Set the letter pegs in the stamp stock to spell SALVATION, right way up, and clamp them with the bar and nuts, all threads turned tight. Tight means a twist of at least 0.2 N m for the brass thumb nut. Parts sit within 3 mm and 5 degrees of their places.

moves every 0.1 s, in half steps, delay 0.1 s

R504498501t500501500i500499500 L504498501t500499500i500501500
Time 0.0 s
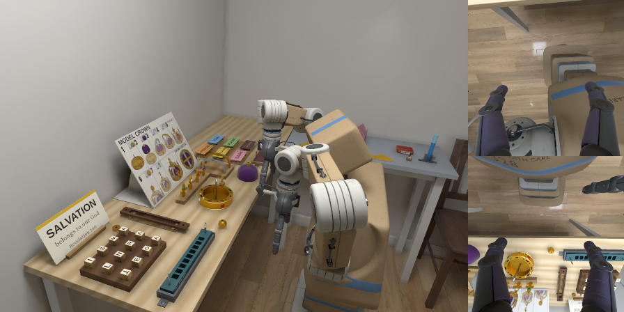C525 R532628482500600500464500407126t500426646i500574647e570589525 L540646436500600500535500594126t500575646i500426647e551581375

R504496501t500512500i500488500 L504496501t500488500i500512500
R504492501 L504492501i500512500
R503492503t500510499i500490499 L501490502t500490500i500511500
R503494503t500507499i500490499 Lt500493500i500511500
Rt500506500i500489500 Lt500494500i500511500
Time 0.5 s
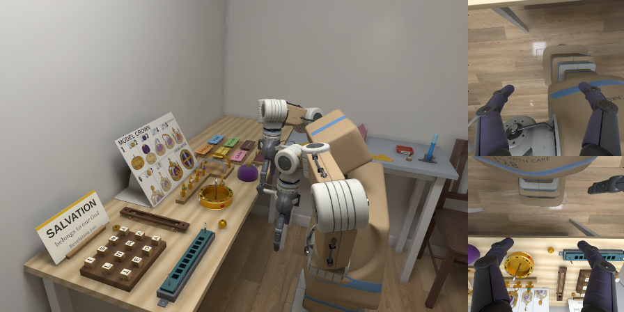C525 R532627482500600500465500407107t500438646i500561647e570589525 L540645436500600500536500593108t500562646i500438647e551580375

R502498500t500506500i500488500 L504498501t500495500i500511500
Rt500506500i500488500 Lt500494500i500511500
Rt500507500i500488500 Lt500493500i500511500
Rt500508500i500488500 Lt500492500i500511500
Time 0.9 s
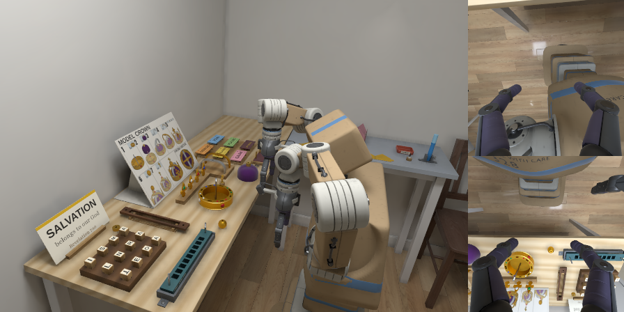C525 R532627482501600500464500407086t500446646i500548647e570589525 L540645436500600500536500593087t500555647i500451647e552580375

Rt500508500i500488500 Lt500492500i500511500
R505496503t500508500i500488500 L503496503t500492500i500512500
Rt500508500i500488500 L505496503t500492500i500512500
Rt500509500i500495500 Lt500492500i500506500
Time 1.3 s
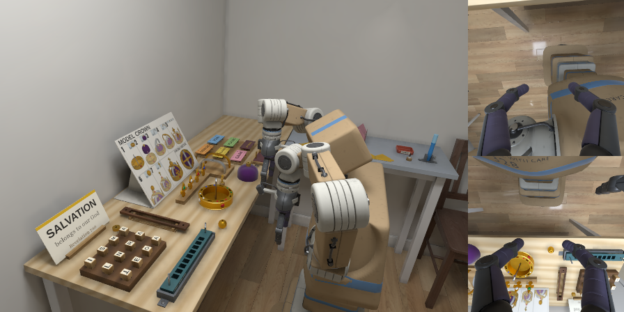C525 R532627482501600500464500407062t500456646i500534647e570589525 L540645436500600500535500593064t500545647i500465647e552580375

R504498501t500512500i500495500 Lt500489500i500506500
Rt500512500 Lt500488500
Rt500501500i500497500 Lt500495499i500503499
Rt500508498i500484496 Lt500491498i500516496
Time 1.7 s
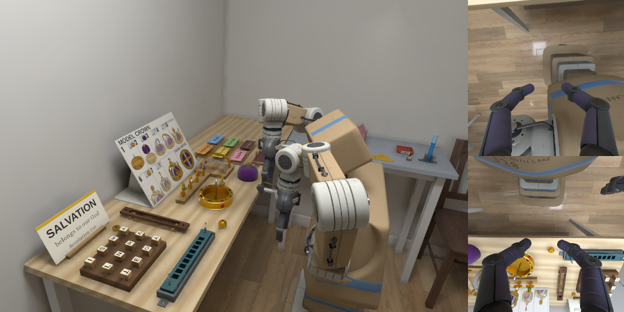C525 R532627482501600500464500407039t500470646i500526647e570589525 L540645436500600500535500593040t500531647i500474647e552580375

R503494503t500502500i500498500 L502494500t500498499i500502499
R504488501t500512497i500486495e500492500 L504488501t500489498i500514496e510490500
R504482501t500501501i500507502e500484498 L504482501t500499501i500493502e518478500
R506474501e500478498 L504474501e518470500
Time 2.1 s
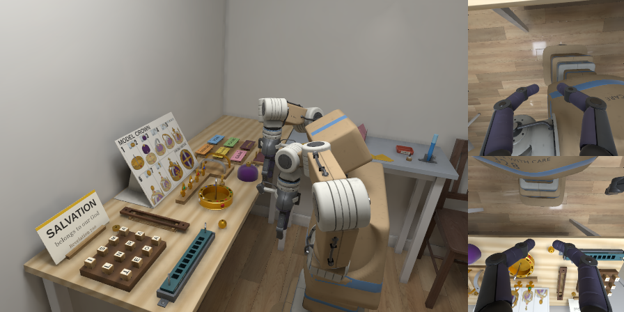C525 R532625482501600500464500407022t500477644i500515644e571587525 L540644436500600500536500593022t500523645i500484644e554578375

R504468501e499474498 L504468501i500491502e514466501
R502460500e500466498 L504460501e510460500
R504454501i500502500e501460496 L502452500e506454501
R504448501e503458497 L502448500500500502500e501454504
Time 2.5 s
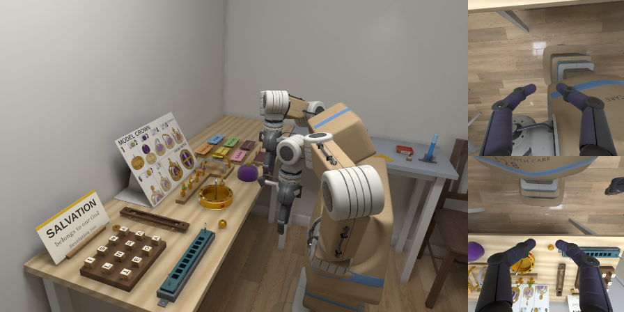C525 R532619482501600500465500406033t500475646i500524647e571582525 L540638436500600500535500594033t500525646i500475646e556572375

R503444503500500502500e505458497 L504446501e501454504
R503452503e505458497 L503450503e499456504
R504456501e505458497 L503454503e497456503
R502460500e505458495 L502458500e496458501
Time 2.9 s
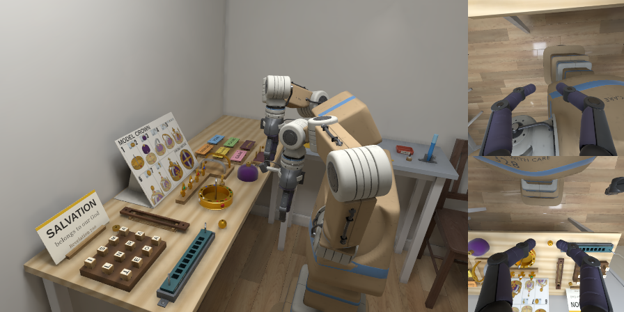C525 R532609482500600500464500407034t500475646i500525647e573572524 L540627436500600500535500594034t500525646i500475646e557563376

R502456500e505458497 L502456500e496458501
R503456503e505458497 L504456501e498458501
R503456503e503458497 L503458503e496458501
R503456503e503458497 L503456503e496456501
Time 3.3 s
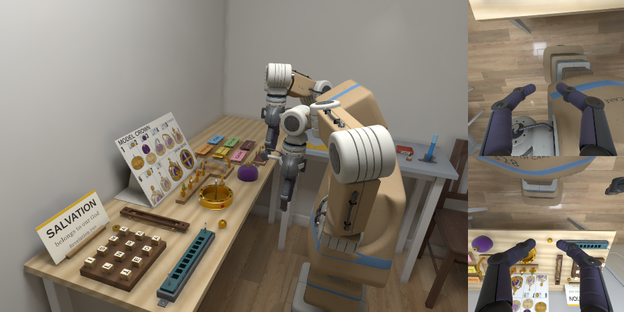C525 R532600482500600500465500406034t500475646i500525647e574563524 L540618436500600500535500594034t500525646i500475646e556554376

R504454501e503458497 L502454500e498456501
R504454501e503456497 L502454500e496456501
R504454501e503456497 L504454501e495456503
R501456502e503458497 L503456503e496458501
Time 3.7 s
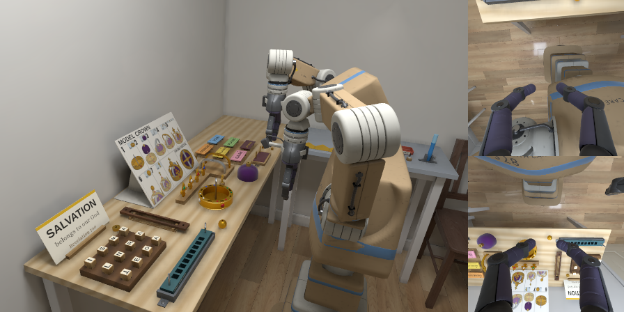C525 R532590482500600500465500407034t500475646i500525647e575553523 L540609436500600500535500594034t500525646i500475646e556544377

R501456502e503458497 L503456503e496458501
R504458501e503458497 L502458500e496458501
R504456501e503458497 L502454500e498458501
R504454501e503458497 L504454501e498456501
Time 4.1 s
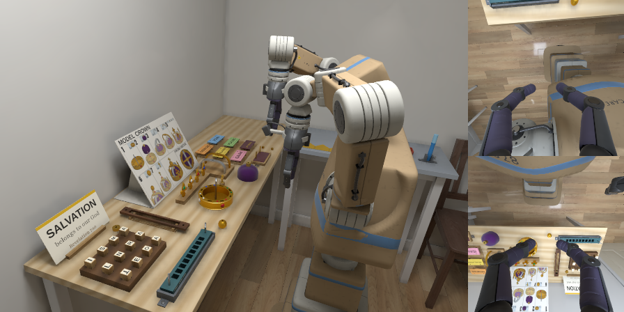C525 R532582482500600500465500406034t500475646i500525647e576544523 L540600436500600500535500594034t500525646i500475646e555536377

R503458503e502458499 L503458503e496458501
R503458503e502458499 L503456503e498458501
R503456503e503458497 L503456503e498458501
R504458501e503458497 L504458501e496460501
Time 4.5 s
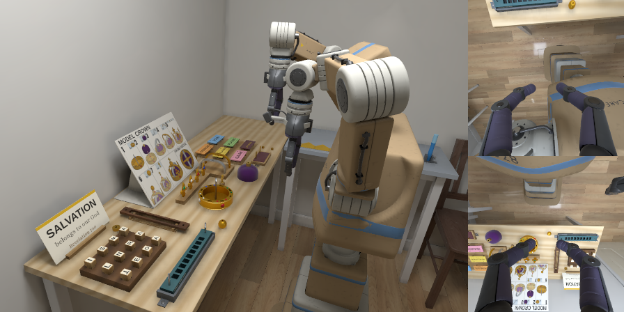C525 R532573482500600500464500407034t500475646i500525647e577535523 L540591436500600500535500594034t500525646i500475646e555526377

R504456501e500460498 L502458500e496460501
R504454501e499462498 L502454500e498458501
R503458503e499460498 L503456503e498458501
R503458503e499460498 L503456503e498458501
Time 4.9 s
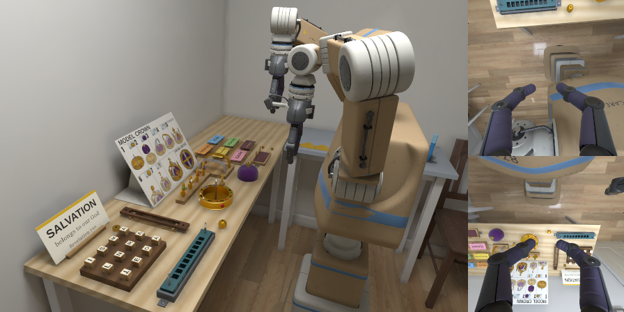C525 R532564482500600500464500407034t500475646i500525647e578526522 L540582436500600500535500594034t500525646i500475646e554518377

R503456503e499460498 L504458501e498458501
R504454501e499458498 L504454501e498458500
R504456501e499458498 L504456501e498458500
R504456501e499460498 L503456503e498458501
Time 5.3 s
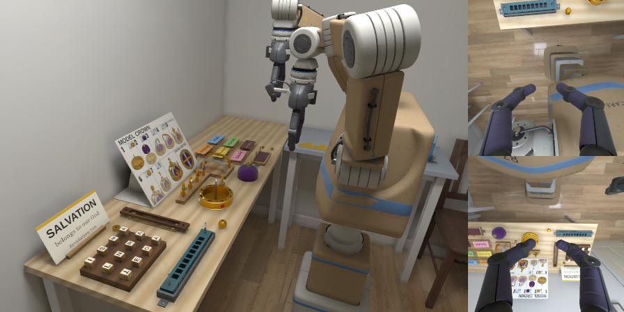C525 R532555482500600500464500407034t500475646i500525647e578517522 L540573436500600500535500594034t500525646i500475646e554509377

R503456503e499460498 L503456503e498458501
R503456503e499460498 L503456503e498458501
R506458501e499458498 L504458501e496458499
R506462501e500458498 L504464501e492460498
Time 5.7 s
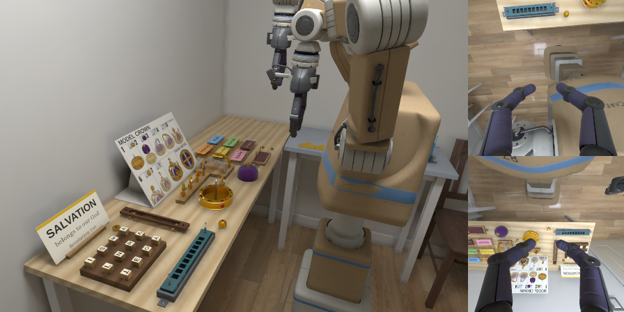C525 R532546482500600500464500407034t500475646i500525647e578508522 L540565436500600500535500594034t500525646i500475646e554500378

R504470501e502460499 L504470501e490466498
R503476503e500472498 L504476501e494474499
R503498503e498502500 L504498501e500500500
hold
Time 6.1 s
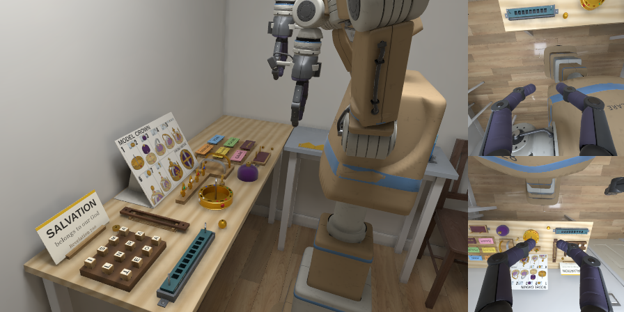C525 R532540482500600500465500407034t500475646i500525647e579499522 L540559436500600500535500594034t500525646i500475646e553492377

hold
L503494503
hold
hold
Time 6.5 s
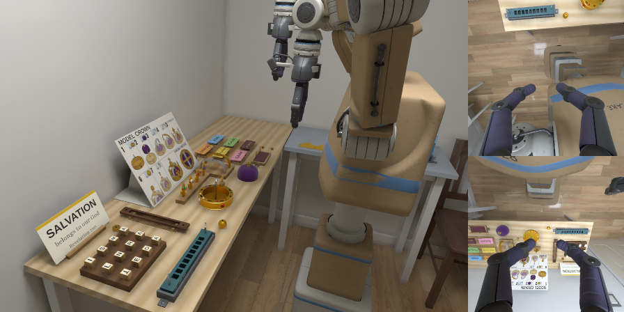C525 R532541482500600500465500407034t500475646i500525647e579501522 L540560436500600500535500594034t500525646i500475646e553494377

B503502495
B510508482
B519516465
B528523449
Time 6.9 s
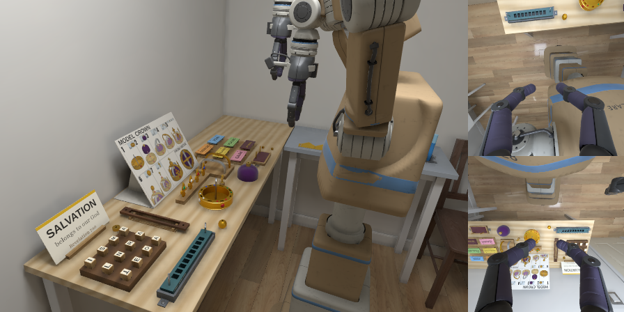C525 R531541484500600500461500408034t500475646i500525647e578501522 L537560438499600500539500592034t500525646i500475646e549494378

B534527438
B538530432
R500498502 B538529433
B536528437
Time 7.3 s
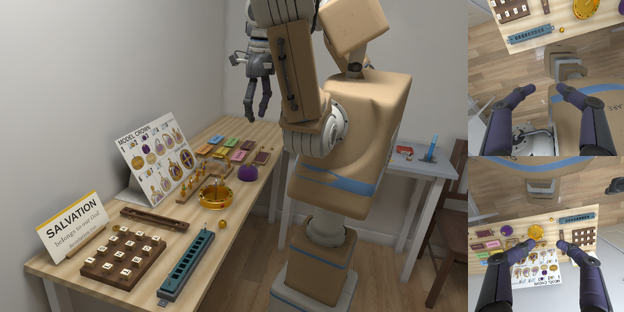C525 R515541491500600500445500416034t500475646i500525647e570501520 L512560445500600500555500584034t500525646i500475646e518494383

B528523449
B521517462
B511509480
hold
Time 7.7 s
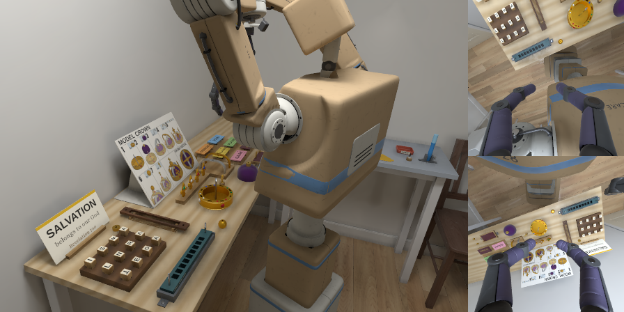C525 R504541499500600500434500425034t500475646i500525647e564500520 L496560454500600500566500575034t500525646i500475646e490494393

hold
hold
hold
hold
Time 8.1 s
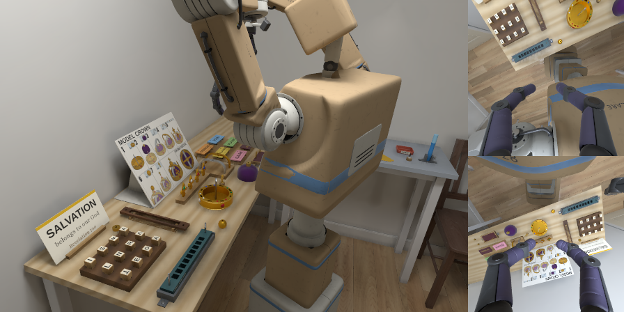C525 R506541499500600500434500425034t500475646i500525647e563500520 L497560453499600500566500575034t500525646i500475646e488494394

hold
hold
hold
R506498499
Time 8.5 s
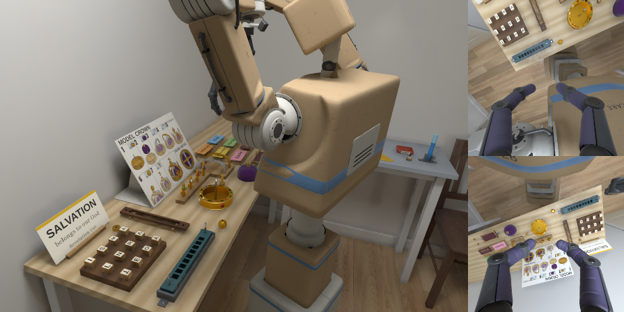C525 R505541499500600500434500425034t500475646i500525647e563501520 L496560454500600500566500575034t500525646i500475646e488494394

R504500501498504500500
R502502500494514499500
R500504500488528497500
R500506500481542493500
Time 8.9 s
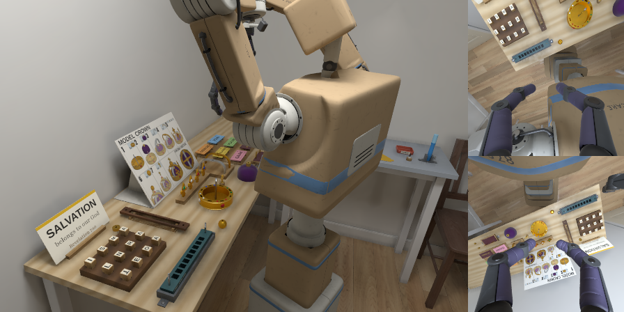C525 R505542499501600497429498430034t500475646i500525647e563501521 L496560454500600500566500575034t500525646i500475646e488494394

R498508500475558492500
R496512501472570487500 L504498501
R491514502469584482500
R484518506467596475500
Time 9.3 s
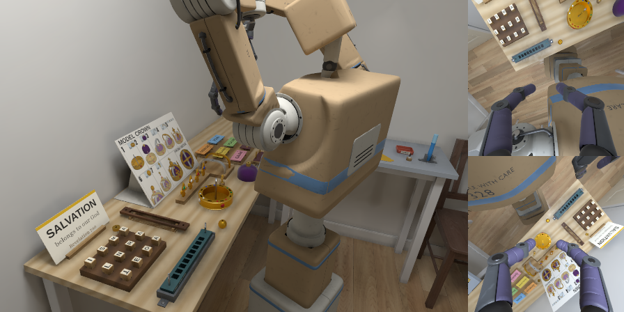C525 R503544499503597478405496469034t500475646i500525647e564501527 L496560454500600500566500575034t500525646i500475646e488494394

R480522514466606469500
R477528525466616463500
R475536535468624455500
R474546545468632447500
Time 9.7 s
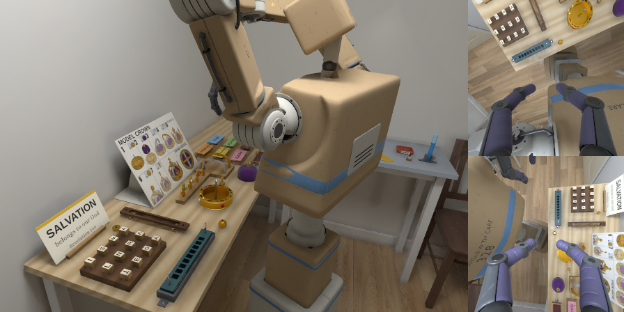C525 R498550502498588453413522545034t500475646i500525647e565502539 L496560454500600500566500575034t500525646i500475646e488494394

R478558556468636439500
R487572569471638433500
R497586580474638430500
R511598587477638426500
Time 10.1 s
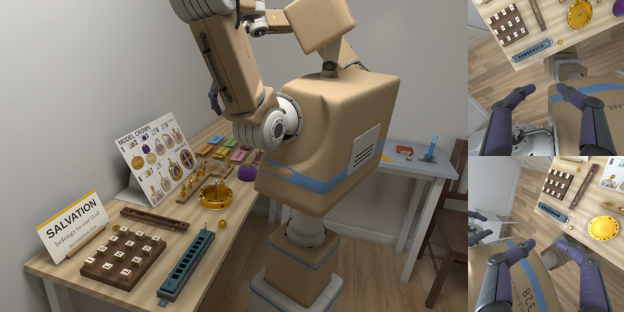C525 R493564514483580442503559581034t500475646i500525647e569507554 L496560454500600500566500575034t500525646i500475646e488494394

R529608592481636425500
R547614594485634426500
R564616592491628430500
R579616589496624433500
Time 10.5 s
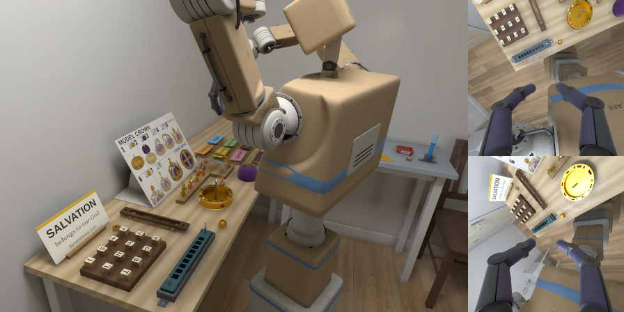C525 R499587534474584452589540522034t500474646i500525647e576514569 L496560454500600500566500575034t500525646i500475646e488494393

R591608584500614440500
R600600578505608446500e535540544
R604586571510596453500e534542539
R604572565514586460500e530538530
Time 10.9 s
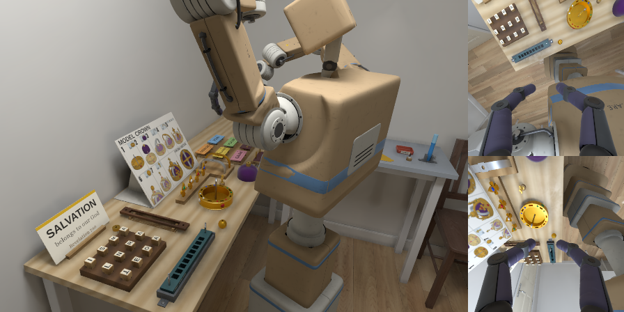C525 R519611551480594471584501445034t500474646i500525647e585523580 L496560454500600500566500575034t500525646i500475646e487494393

R601562560517578465500e527534525
R591548549517566471500e522528520
R581536540516556477500e519524515
R568528535516546483500e516520512
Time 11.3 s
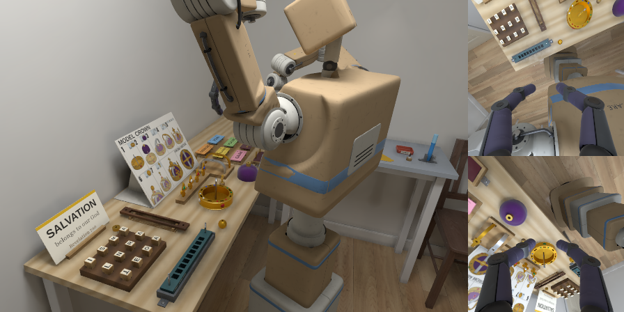C525 R540624564492599489542493410034t500474646i500525647e592531586 L496560454500600500566500575034t500525646i500475646e488494393

R555520528514536487500e512516509
R543512519511526490500e509512506
R526506511508516494500
R512502503505508497500
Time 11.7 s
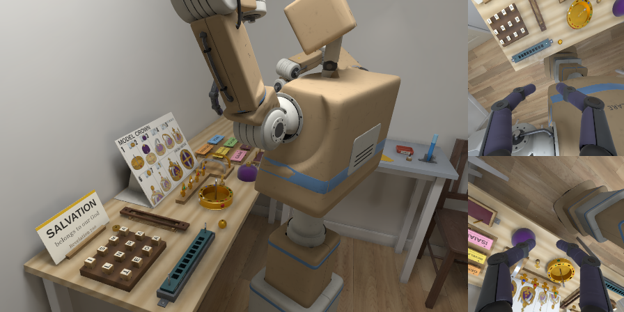C525 R551628570499600499518499402034t500474646i500525647e596534588 L496560454500600500566500575034t500525646i500475646e487494394

R504498499
hold
hold
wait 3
R499498496
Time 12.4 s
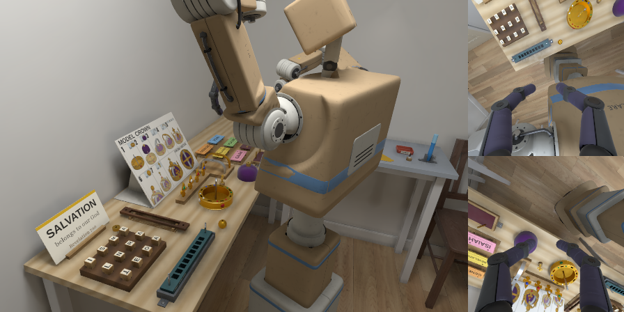C525 R552628570500600500516500401034t500474646i500525647e596534588 L496560454500600500566500575034t500525646i500475646e488494394

hold
hold
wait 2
L499496498502496500500
L492494498504492499500
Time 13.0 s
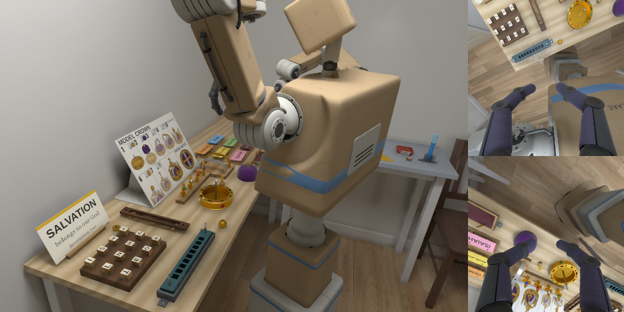C525 R552628570500600500516500401034t500474646i500525647e596534588 L496560454500600500566500575034t500525646i500475646e488494394

L484490500509488498500
L475488500513482499500e506506477
L467484498515476499500e510508469
L462482495517472498500e507512465
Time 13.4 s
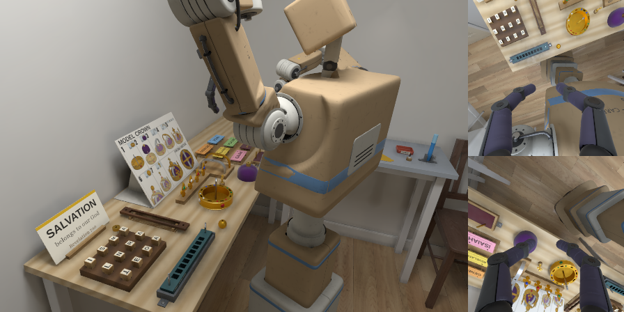C525 R552628570500600500516500401034t500474646i500525647e596534588 L493558455500600506559495581034t500525646i500475646e488495390

L454480493521466497500e504518460
L447478489524462496500e503524453
L438478485526458494500e504528450
L433480477529456493500e503534447
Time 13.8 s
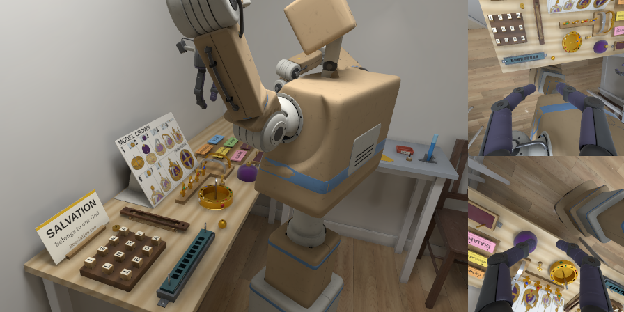C525 R552628570500600500516500401034t500474646i500525647e596535588 L483554454501598521538481591034t500525646i500475646e488499381

L429482472530452489500e499540444
L426488467530452487500e497546446
L421496462531450483500e495554445
L422508458531450481500e492560449
